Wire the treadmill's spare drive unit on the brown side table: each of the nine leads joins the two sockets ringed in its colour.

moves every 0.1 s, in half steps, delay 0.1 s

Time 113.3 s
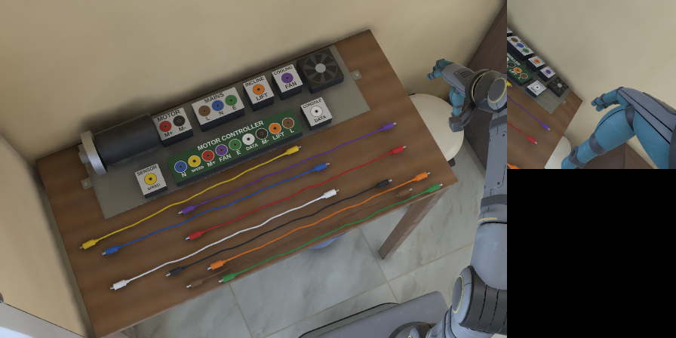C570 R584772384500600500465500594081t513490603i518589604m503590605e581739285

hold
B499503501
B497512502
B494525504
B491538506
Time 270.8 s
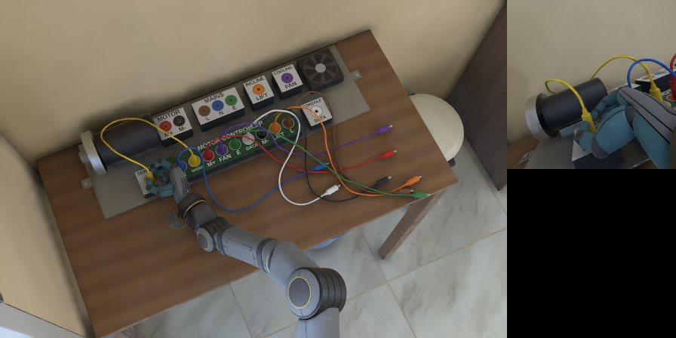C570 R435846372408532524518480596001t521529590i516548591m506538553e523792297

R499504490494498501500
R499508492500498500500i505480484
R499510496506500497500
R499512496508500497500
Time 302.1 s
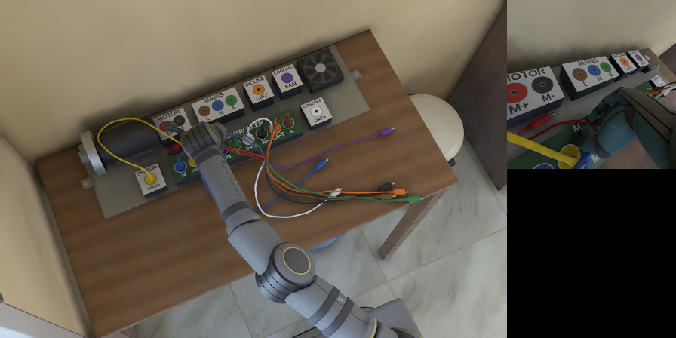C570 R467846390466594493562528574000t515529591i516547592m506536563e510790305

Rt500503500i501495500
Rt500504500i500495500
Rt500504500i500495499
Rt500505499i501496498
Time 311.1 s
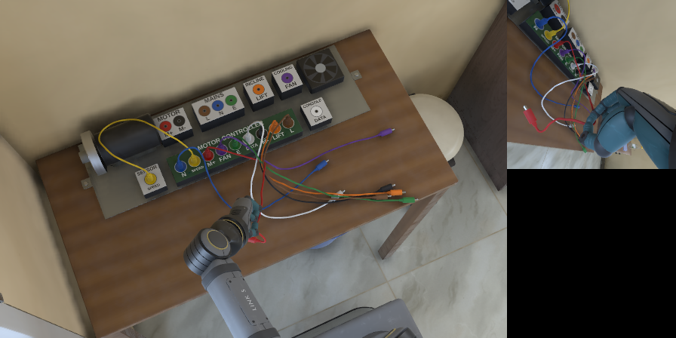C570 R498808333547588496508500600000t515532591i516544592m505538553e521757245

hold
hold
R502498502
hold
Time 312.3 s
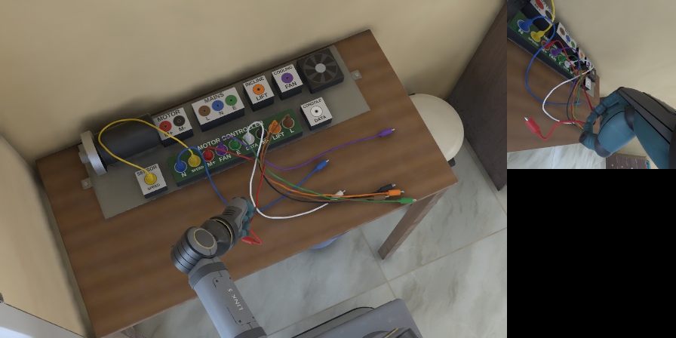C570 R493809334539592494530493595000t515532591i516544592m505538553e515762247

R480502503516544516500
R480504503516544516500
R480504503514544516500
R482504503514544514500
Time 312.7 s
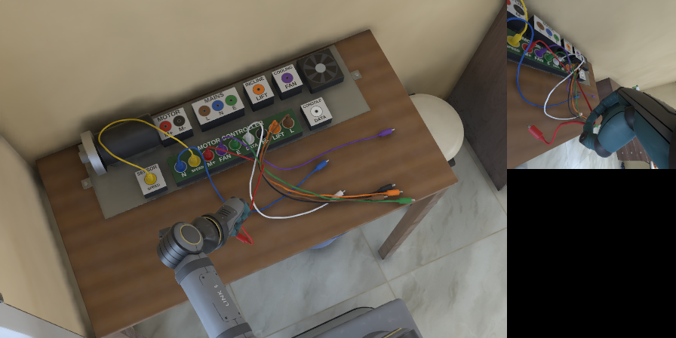C570 R489810334529596494554489583000t515532591i516544592m505538553e510767250

R482504503514544514500
R480506503514544514500
R480508503516544516500
R480508503516544516500
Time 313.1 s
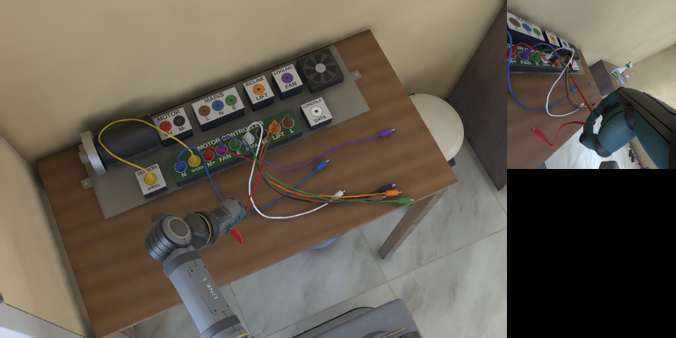C570 R485811334520598496574488566000t515532591i516544592m505538553e506771254

R482508503516544516500
R482508503514544514500
R484510504514544514500
R484512504514544514500
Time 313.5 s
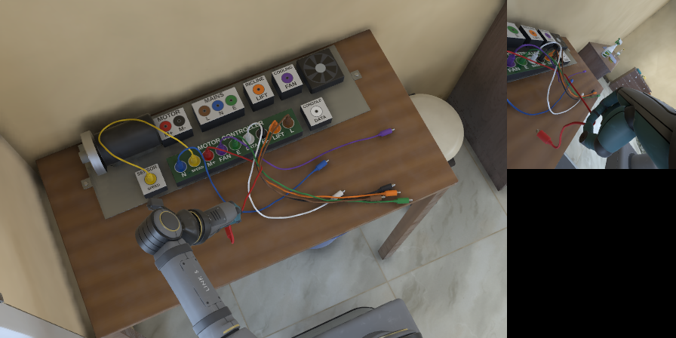C570 R482812335511599501589490544000t515532591i516544592m505538553e503775259

R484514504514544516500
R484514502514544516500
R482516503514544516500
R482520505514542514500
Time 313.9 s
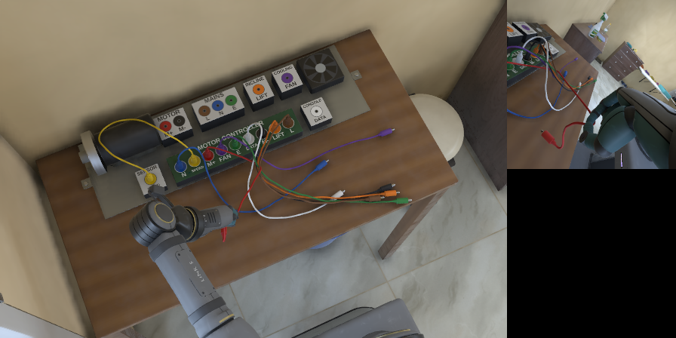C570 R478815335503600508598495519000t515532591i516544592m505538553e501778263

R481526507512532510500e489526524
R481528507507522507500
R486520504
R494510503
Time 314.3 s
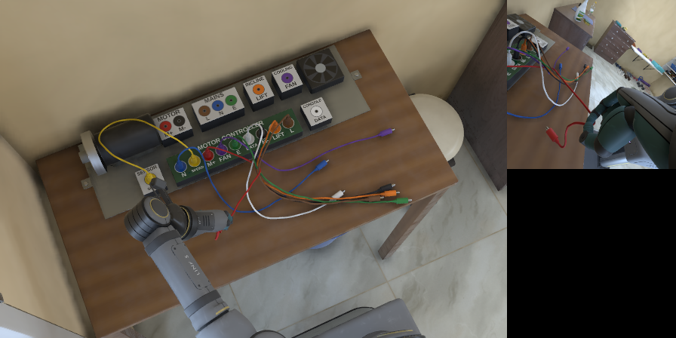C570 R475819336500599513600500504000t515532591i516544592m505538553e500782267

hold
hold
hold
hold
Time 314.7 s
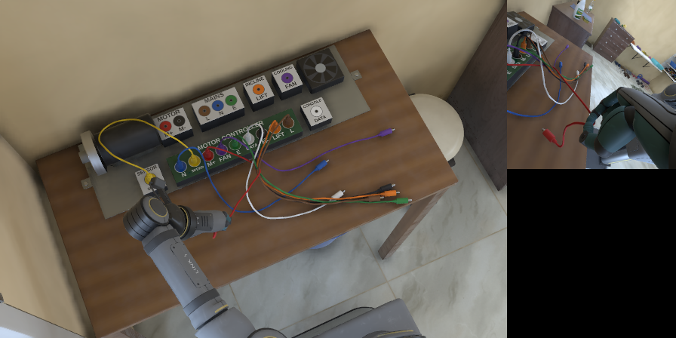C570 R475820336500599513600500503000t515532591i516544592m505538553e500782268

hold
hold
hold
hold
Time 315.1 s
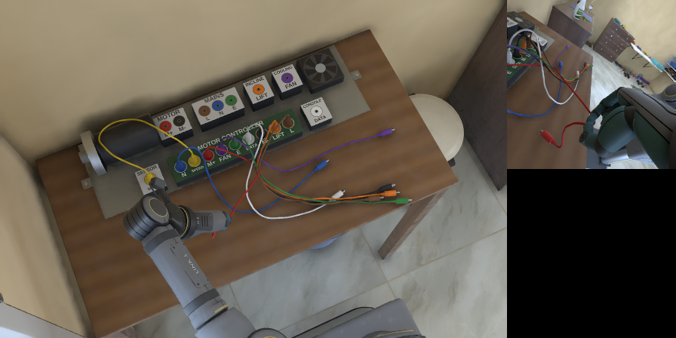C570 R475820336500599513600500503000t515532591i516544592m505538553e500782267

hold
hold
R502516502502500500500
R504532501
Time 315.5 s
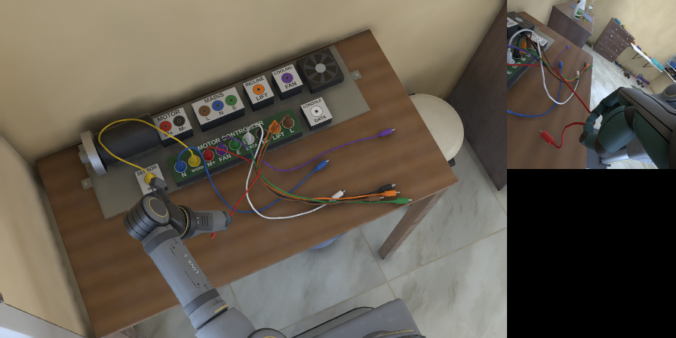C570 R475820336500599514600500503000t515532591i516544592m505538553e500782267

R508548499
R516554498
R525554494500500502500
R535550493503498506500
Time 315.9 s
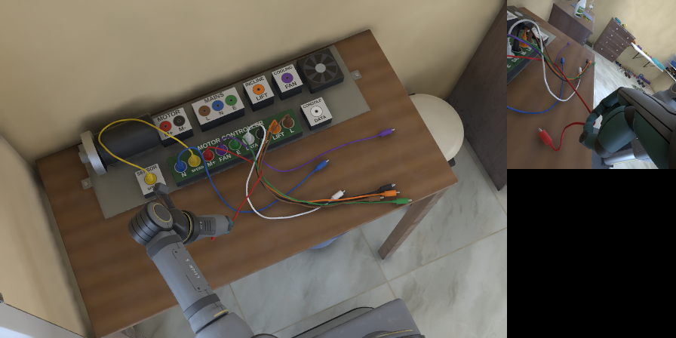C570 R477830336499599514600500503000t515532591i516544592m505538553e499784264

R541546492512492514500
R543542492519488520500
R545538490519480518500e520498412
R543534492511474506500e518504429
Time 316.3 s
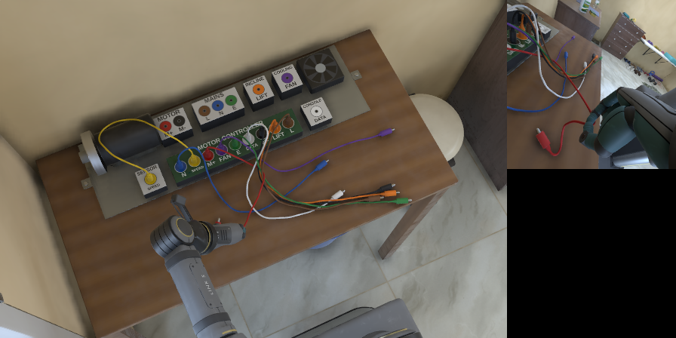C570 R483836335490597521599508510000t515532591i516543592m505538553e501783252

R543534492497474492500
R541536492485478480500
R539534492483486480500
R534530495488492486500
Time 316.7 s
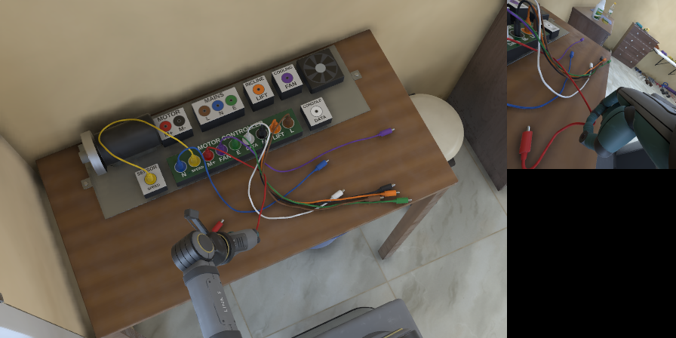C570 R490842333494599516597503523000t515532591i516544592m505538553e502785247

R524518497
hold
R504502501500500498500
hold
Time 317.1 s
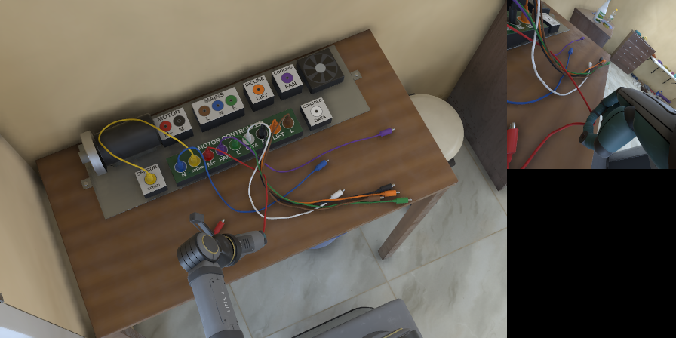C570 R493845332496599514597500524000t515532591i516544592m505538553e502785247

hold
hold
Rt501511493i502490492m500499501
Rt500499499i500502497m500500503
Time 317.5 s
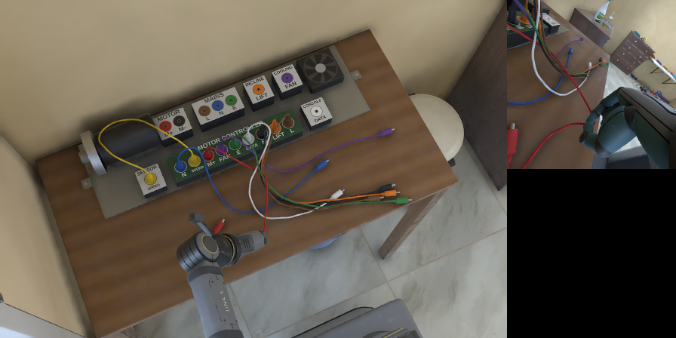C570 R493845332497599514597500524000t515532591i516544592m505538553e502785247

Rt499486500i498517499m500498507
Rt498481500i497521500m500499506
Rt499482500i498519500m500499506
Rt499490500i499509500m500500504
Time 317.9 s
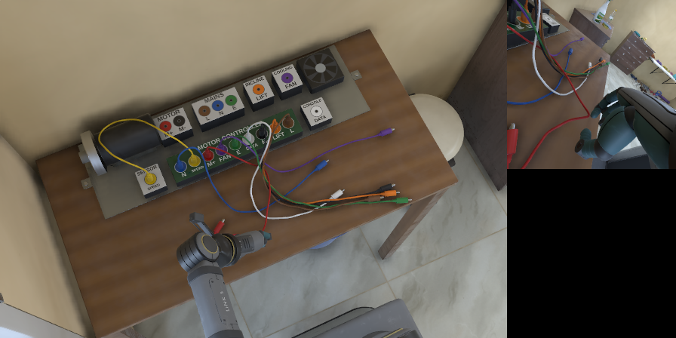C570 R493845332497599514597500524023t513515591i514564591m505536561e502785247

hold
Rt500499500
hold
hold
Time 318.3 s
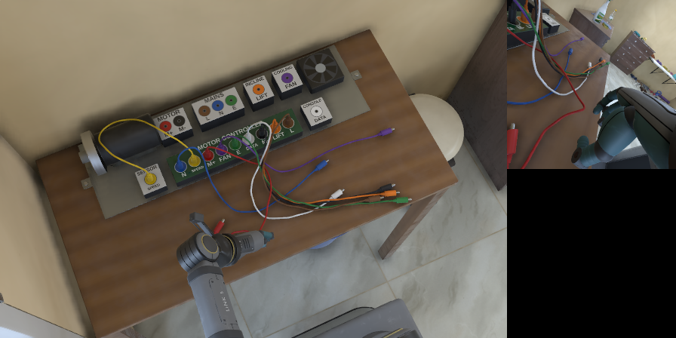C570 R493845332497599514597500524026t513513591i513566591m505536562e502785247

R502496500
R502494500
R500490500
R500488502
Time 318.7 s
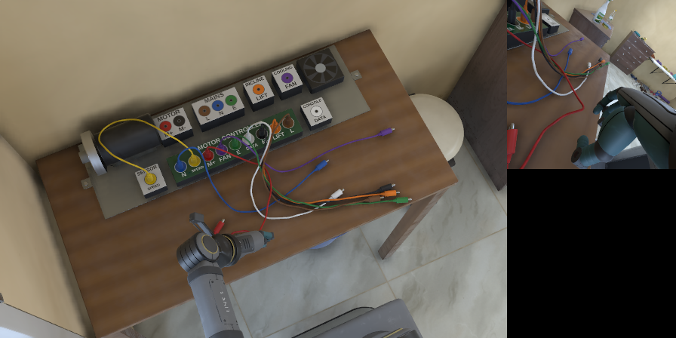C570 R493844332497599514597500524026t513513591i513566591m505536562e502785247

R500480502
R502470502
R502458502
R502448502
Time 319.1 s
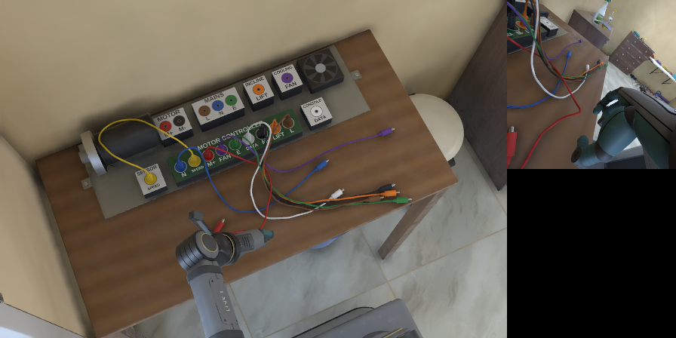C570 R493840332497599514597500524026t513513591i513566591m505536562e503783247

R500444502
R500446502
R500458502
R502476502
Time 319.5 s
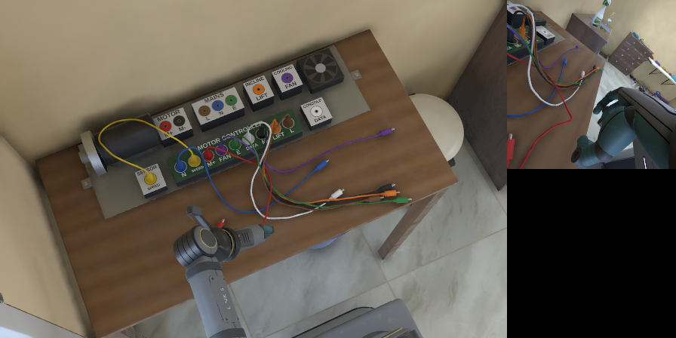C570 R493831332497599514597500524026t513513591i513566591m505536562e504779247

hold
hold
hold
R493500505499486494500t500503500i500497500
R485502508498474488500t501508500i501492500
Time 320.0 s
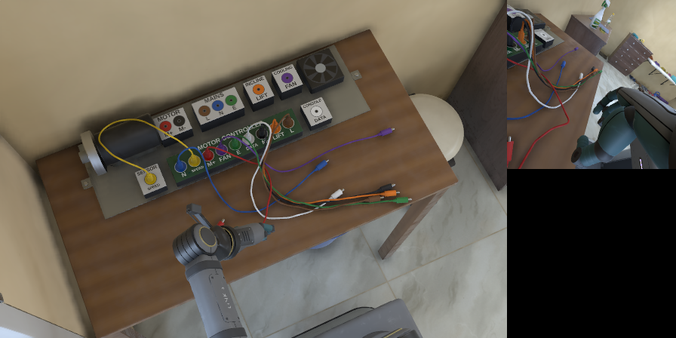C570 R493830332497599514597500524026t513513591i513566591m505536562e504779247

R481502511495462482500t500505500i500499500
R483502510495458480500t500504499i500496499m500500499e499512490
R487502510495456480500t500500499i500496500m500501500
R489502508497456480500t500501500m500500501
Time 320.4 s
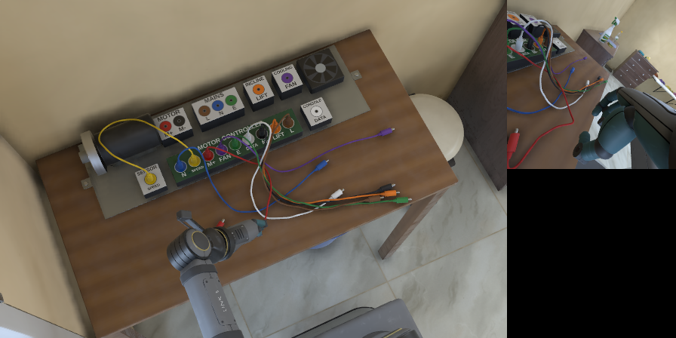C570 R490830334504599512590491544017t514519590i514561591m505536562e504780246

R489502508497458480500t500502500i500496500m500500501
R489502508497458480500t500503500i500498500
R489502508497458480500t501503500
R489502508497456480500t501503499i501495498m500500499
